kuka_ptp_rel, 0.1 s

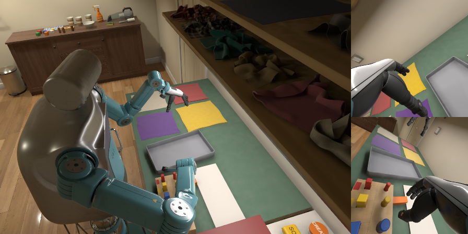R joints 76 33 -101 104 59 -39 27, 414 -25 115, -11 5 -99, 55 84 -2, 46, tips 15 17 125, 21 77 125, 4 77 125. L joints 23 26 8 123 19 -106 18, 460 360 243, 0 0 -100, -97 -26 0, 96, tips 15 12 123, 21 -106 124, 4 -106 125. Torso joints 367. Base. Camera 265 -756 1033, 13 79 -60, 98 -20 -6

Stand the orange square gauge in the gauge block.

R: PTP_REL {A1 0.62, A2 -1.42, A3 -0.30, A4 -3.33, A5 7.45, A6 0.65, A7 -8.55}
R: GRIP(45.7)
